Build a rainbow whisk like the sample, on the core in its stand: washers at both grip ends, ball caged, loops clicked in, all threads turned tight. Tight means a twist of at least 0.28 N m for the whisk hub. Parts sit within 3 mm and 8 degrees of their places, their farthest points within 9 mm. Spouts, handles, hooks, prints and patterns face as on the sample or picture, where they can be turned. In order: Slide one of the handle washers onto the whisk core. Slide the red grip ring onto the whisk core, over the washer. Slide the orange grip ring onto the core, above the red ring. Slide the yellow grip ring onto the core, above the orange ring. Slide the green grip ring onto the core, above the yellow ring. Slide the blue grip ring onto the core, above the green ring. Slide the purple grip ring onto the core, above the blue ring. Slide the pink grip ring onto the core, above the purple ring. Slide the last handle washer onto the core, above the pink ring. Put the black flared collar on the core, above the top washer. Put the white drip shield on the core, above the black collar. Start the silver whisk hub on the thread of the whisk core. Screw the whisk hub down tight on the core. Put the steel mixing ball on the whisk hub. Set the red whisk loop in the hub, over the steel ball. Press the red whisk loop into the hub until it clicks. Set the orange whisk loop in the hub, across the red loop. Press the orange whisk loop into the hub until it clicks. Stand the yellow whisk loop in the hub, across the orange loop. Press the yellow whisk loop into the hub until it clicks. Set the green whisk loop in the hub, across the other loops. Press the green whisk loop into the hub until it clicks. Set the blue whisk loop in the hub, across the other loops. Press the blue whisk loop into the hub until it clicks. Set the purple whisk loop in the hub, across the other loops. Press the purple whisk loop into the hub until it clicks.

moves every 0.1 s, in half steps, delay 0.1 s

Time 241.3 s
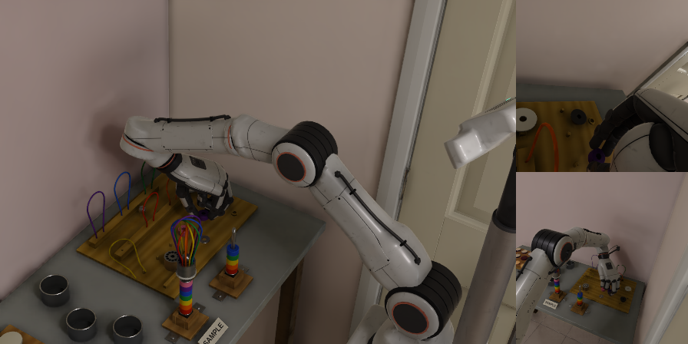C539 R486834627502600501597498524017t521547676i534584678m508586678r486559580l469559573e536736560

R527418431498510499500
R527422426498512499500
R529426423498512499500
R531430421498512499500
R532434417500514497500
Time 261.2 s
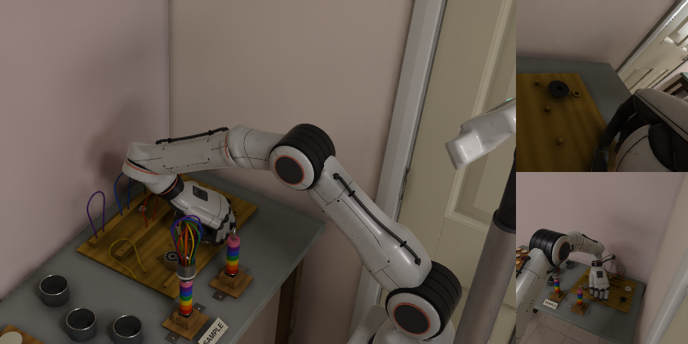C539 R488849615500600500600500508008t524545654i525587656m509562602r486558591l470556582e534738559

hold
hold
R503496500i500498500r500500499
R503494500m500500499
R501494498t500502499
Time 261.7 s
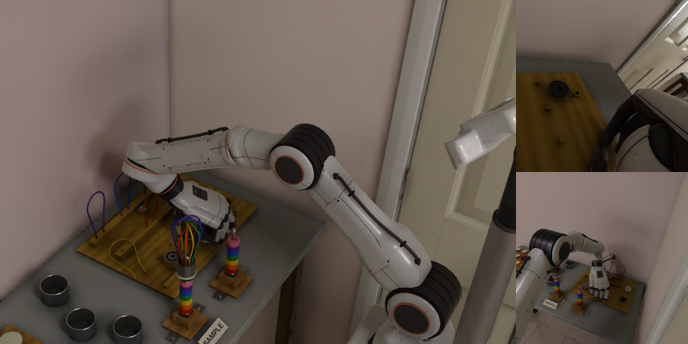C539 R488848615500600500600500508008t524545654i525587656m509562600r486558589l470556580e534738559

R501492498r499500499l500500499
R500490500m500501499
R502488501
R503492500
hold
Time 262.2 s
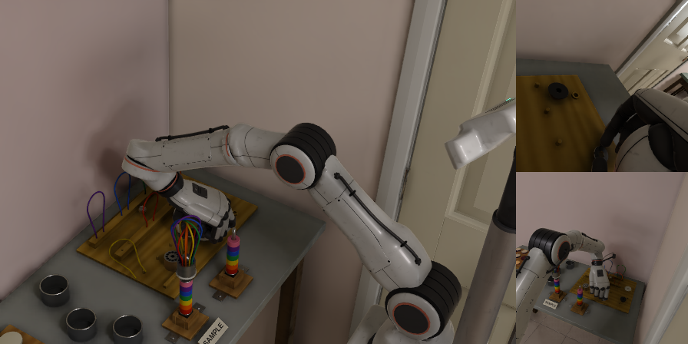C539 R488846615500600500600500508008t524545654i525587657m509562598r486558588l469556579e534737559

hold
hold
R501496498
R501490498
R503480500
R503468500
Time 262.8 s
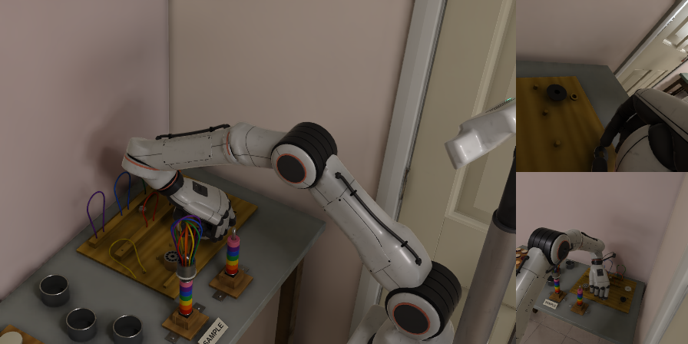C539 R488845615500600500600500508008t524545654i525587657m509562598r486558588l469556579e535736559

R506442490
R512418476
R519406459500502500500
R524408447
R528408440t500502500i500497498
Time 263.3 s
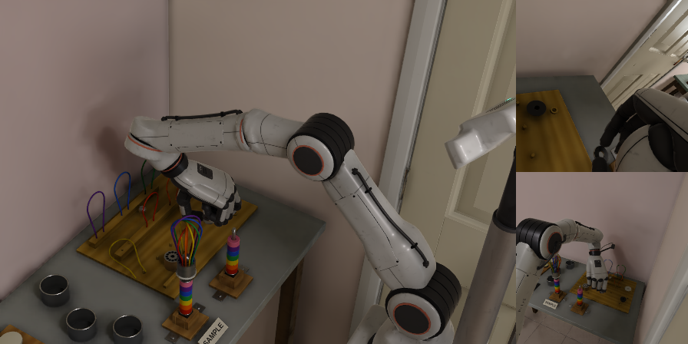C539 R491826609499600500600501507008t524545654i525587657m509562598r486558588l469556579e541727554

R532412435500504497500
R533420431
R534430424498506499500
R537452416498508499500
R538476419497508497500
